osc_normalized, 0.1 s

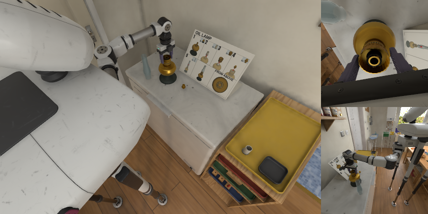R 776 201 173, 0 0 -100, 97 -23 -1, 66. Base. Camera 131 -335 818, 40 42 -82, 62 -78 -9

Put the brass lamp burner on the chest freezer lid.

[0.000, 0.000, 0.000, 0.000, 0.000, 0.000, 0.15, 0.000, 0.000, 0.000]
